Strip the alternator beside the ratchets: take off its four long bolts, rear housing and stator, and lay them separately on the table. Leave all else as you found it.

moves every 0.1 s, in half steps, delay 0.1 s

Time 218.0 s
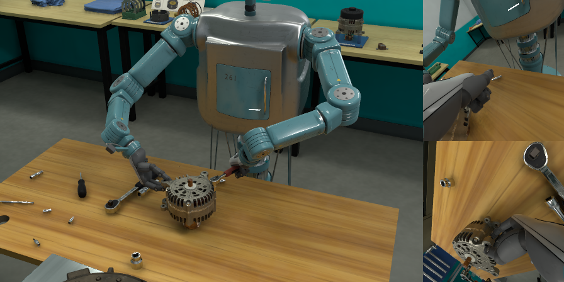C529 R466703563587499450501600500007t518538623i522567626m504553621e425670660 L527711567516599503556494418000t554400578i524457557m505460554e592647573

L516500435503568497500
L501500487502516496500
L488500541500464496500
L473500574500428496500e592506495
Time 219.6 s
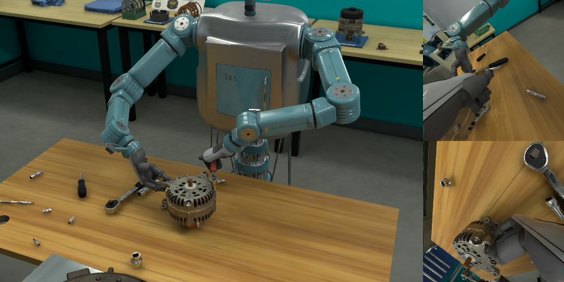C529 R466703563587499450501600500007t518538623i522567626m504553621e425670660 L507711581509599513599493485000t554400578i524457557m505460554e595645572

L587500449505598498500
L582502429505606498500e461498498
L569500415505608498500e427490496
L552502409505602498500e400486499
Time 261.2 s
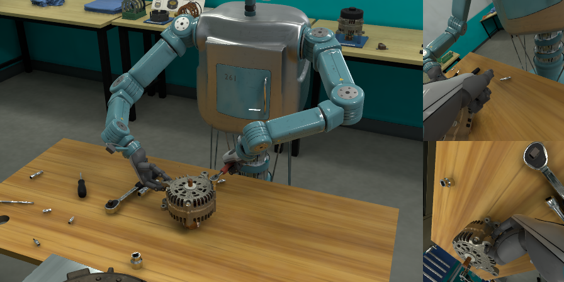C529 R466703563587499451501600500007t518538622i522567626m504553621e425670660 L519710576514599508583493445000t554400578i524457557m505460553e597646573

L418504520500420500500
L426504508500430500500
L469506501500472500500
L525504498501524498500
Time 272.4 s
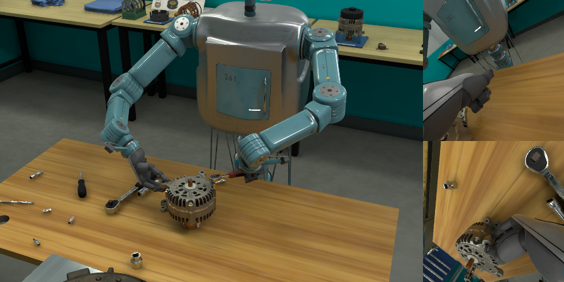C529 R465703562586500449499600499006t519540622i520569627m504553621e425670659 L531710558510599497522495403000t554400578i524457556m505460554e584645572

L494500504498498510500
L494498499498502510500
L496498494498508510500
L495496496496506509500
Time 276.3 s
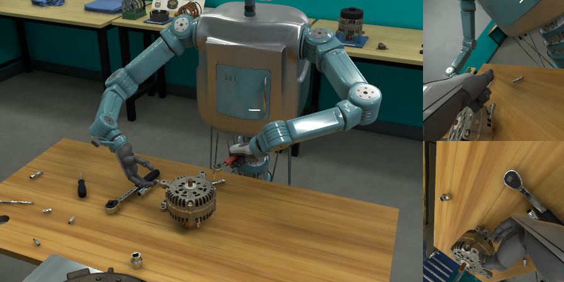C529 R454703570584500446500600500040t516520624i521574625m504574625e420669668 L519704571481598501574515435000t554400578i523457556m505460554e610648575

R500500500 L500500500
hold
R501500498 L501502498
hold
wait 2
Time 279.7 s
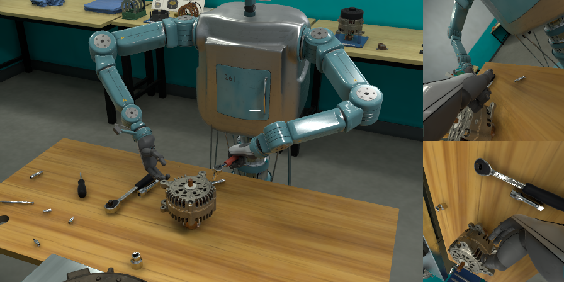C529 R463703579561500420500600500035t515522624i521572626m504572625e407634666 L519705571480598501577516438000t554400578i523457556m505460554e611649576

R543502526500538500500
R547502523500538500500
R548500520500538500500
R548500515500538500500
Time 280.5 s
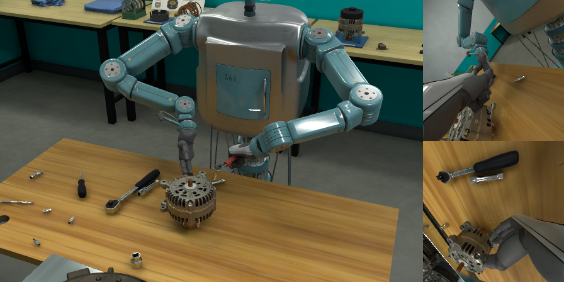C529 R482704586509500400501600500035t515522624i521572626m504572625e416656660 L519705572480598501577516438000t554400578i523457556m505460554e611649576

R551500499500538500500
R551500494500540500500
R550500492500540500500
R540500483500534500500
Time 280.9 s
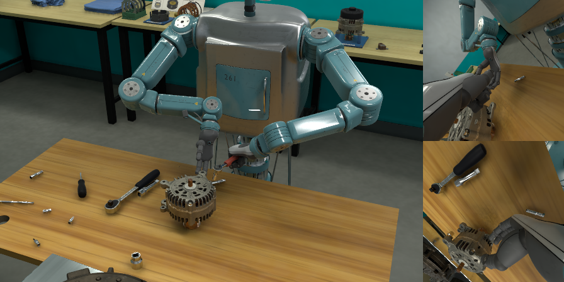C529 R491704586481500402501600500035t515522624i521572626m504572625e433669647 L519705572480598501577516438000t554400578i523457556m505460554e611649576

R529500474500528500500
R515500463500522500500
R502500457500514500500
R493500457500506500500
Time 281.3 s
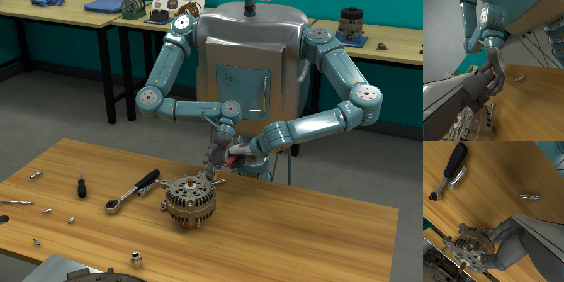C529 R496704580462500407501600500035t515522624i521572626m504572625e449674640 L519705571480598501577516438000t554400578i523457556m505460554e611649576

R487500461
R486500472
R490500482
hold
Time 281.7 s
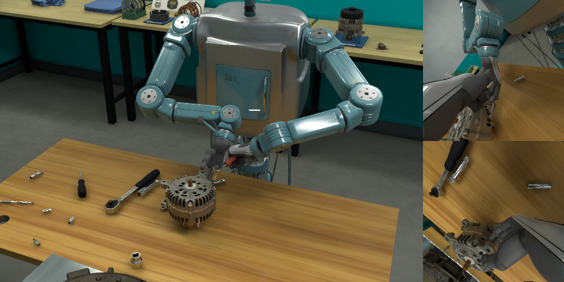C529 R494704573461500408501600499035t515522624i521572626m504572625e450673638 L519705571480598501577516438000t554400578i523457556m505460554e611649576

hold
hold
R500500500t500504501i500494500m500496501
hold
Rt500504500i500494500m500495500
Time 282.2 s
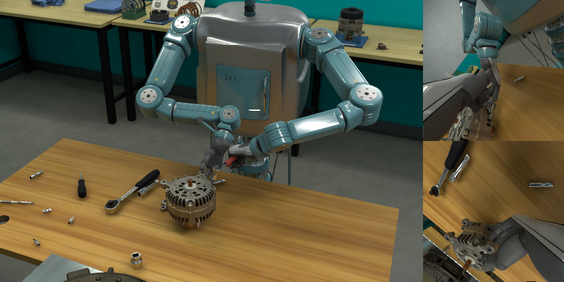C529 R493704572461500408501600500032t515523624i521569626m504570626e450673638 L519705571480598501577516438000t554400578i523457556m505460554e611649576

Rt500506500i500494500m500494500
Rt500506500i500494500m500494500
Ri500494500m500494500
Rt500505500i500494500m500494500
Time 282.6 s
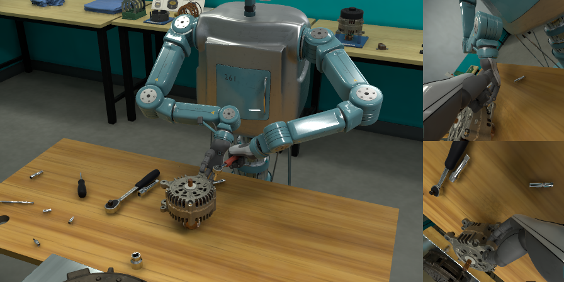C529 R493704572461500408501600499018t516530625i521562626m504563626e450672638 L519705571480598501577516438000t554400578i523457556m505460554e611649576

Rt500505500i500494500m500494500
Rt499505500i500499500m500494500
Rt500508497i500493497m500497498
Rt503526489i499481492m500491495
Rt506541477i498471485m501485491
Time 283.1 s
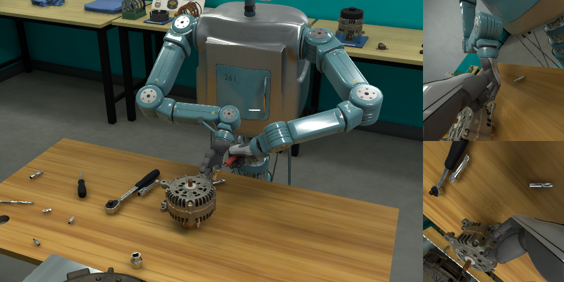C529 R493704572461500408501600500010t515533625i521558626m504559626e450673638 L519705571480598501577516438000t554400578i523457556m505460554e611649576

Rt507545472i497467481m501483490
Rt506545472m501482490
Rt506544473i497466481
hold
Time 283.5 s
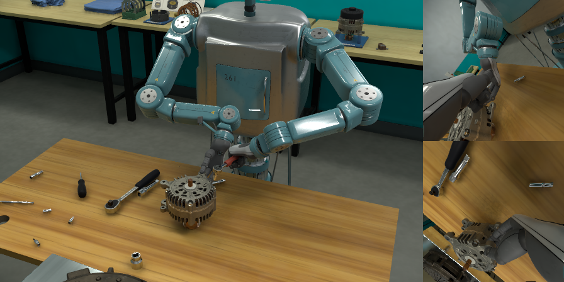C529 R493704572461500408501600499007t516536624i521558626m503558625e450673638 L519705572480598501577516438000t554400578i523457556m505460554e611649576

Ri497466480
Ri497465479m504486492
R498502499502500501500
hold
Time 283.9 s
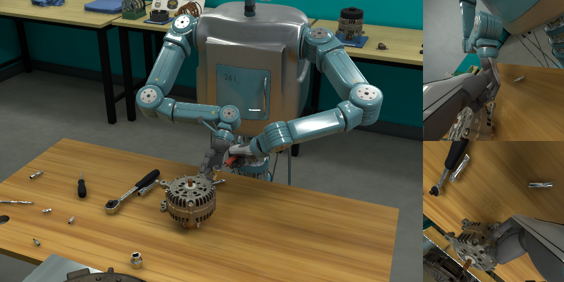C529 R494704572461499408501600499005t519537623i522558626m504555624e450673638 L519705572480598501577516438000t554400578i523457556m505460554e611649576

hold
Rt500543473m499488493
hold
hold
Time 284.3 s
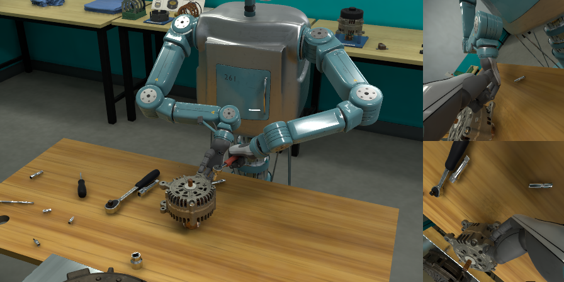C529 R493704572461500408500600500004t520536623i521558626m504554624e450673638 L519705572480598501577516438000t554400578i523457556m505460554e611649576

hold
hold
R496500498500496500500t501543474
R491500500500490500500
R484500502500482500500
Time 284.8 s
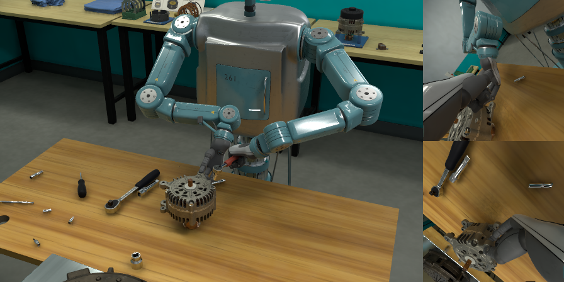C529 R493704572462500408501600500004t519537623i521558626m502554624e449672638 L519705572480598501577516438000t554400578i523457556m505460554e611649576

R477500503499474502500
R470500504499468502500
R463500503499464502500t500542473
R462500501500462500500
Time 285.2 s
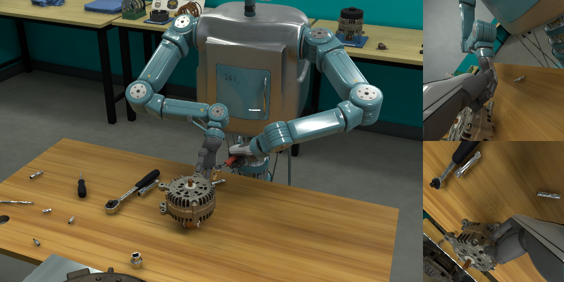C529 R490704574478500402501600499004t519537623i521558626m502554624e438669643 L519705572480598501577516438000t554400578i523457556m505460554e611649576

R463500499502462501500
R462502496501462503500
R464502493499462502500t499542474i497465479
R463502490500462500500
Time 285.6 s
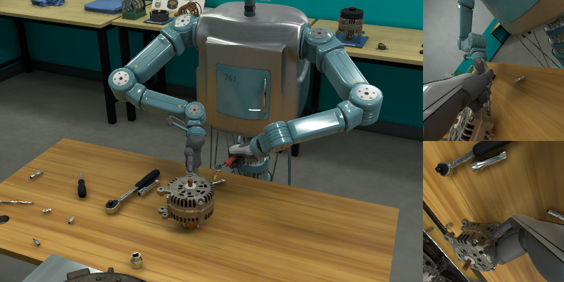C529 R484704574505500400500600500004t518537623i521558626m502554624e423661652 L519705572480598501577516438000t554400578i523457556m505460554e611649576

R464502488500460500500
R465502486499460502500
R466502483499462502500
R469502482501462503500
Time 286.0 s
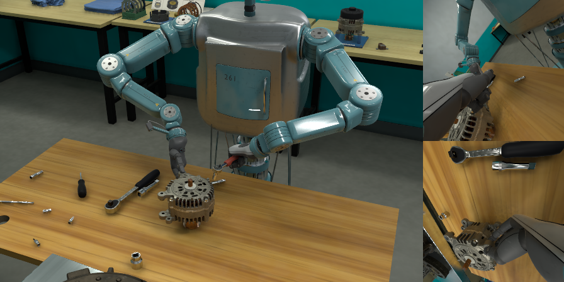C529 R477704573533499406501600500004t518537623i521558626m502554624e414651660 L519705572480598501577516438000t554400578i523457556m505460554e611649576

R470502480501462503500
R471502476499462502500t498542475
R472502474499462502500
R475502473499462502500
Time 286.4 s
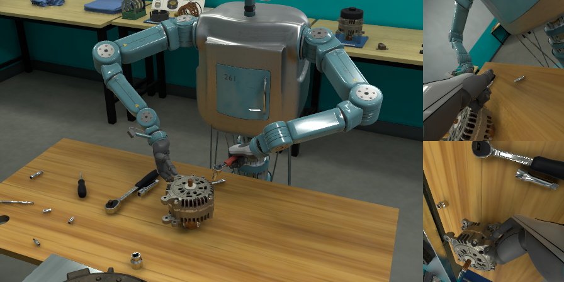C529 R472704570557499418501600500004t518537623i521558626m502554624e411639658 L519705572480598501577516438000t554400578i523457556m505460554e611649576

R477500472499462502500
R482500472499466502500
R485500476499470502500t497542474i497464478m503488493
R491500481499478502500
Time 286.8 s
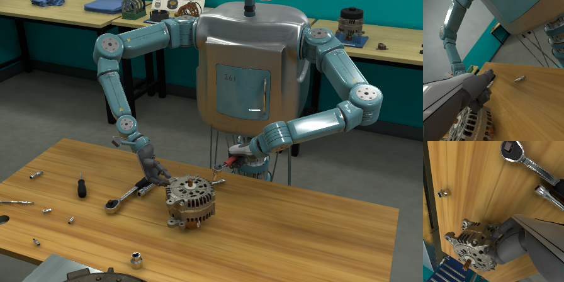C529 R467704566577499436501600500004t518536623i521558626m502554624e415631649 L519705572480598501577516438000t554400578i523457556m505460554e611649576

R495500487499486502500e510508487
Rt495542474m501490495
hold
hold
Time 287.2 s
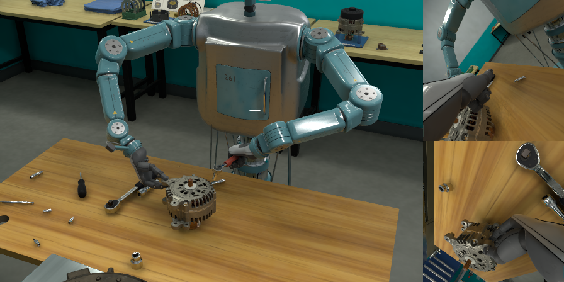C529 R465704564583500445501600501004t519536623i521557626m505554624e418632646 L519705572480598501577516438000t554400578i523457556m505460554e611649576

L500512500500498500500
L500526500500496500500
L503534499500496500500
L501532498500496500500
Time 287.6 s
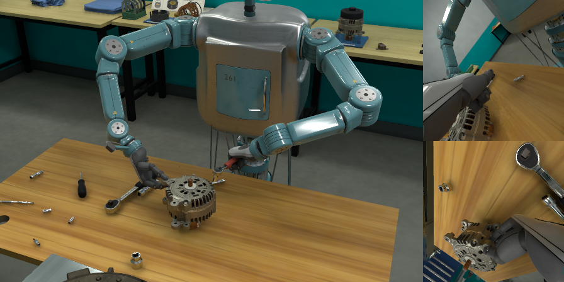C529 R465704564583500445501600501004t519536623i521557626m504554624e418632646 L519707572480598501577516439000t554400578i523457556m505460554e611650576

L502526501503498497500
Rt494542474 L501520503506500496500
L500516504509500495500
L502514505510500493500
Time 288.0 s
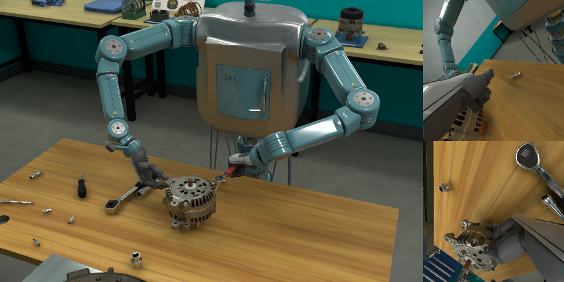C529 R465704564583500445501600501004t519536623i521557626m504554624e418632646 L519713572482598503579516441000t554400578i523457556m505460554e609653577

L505510504510500492500
L506508505511500490500
L505504504510498493500
L504504500
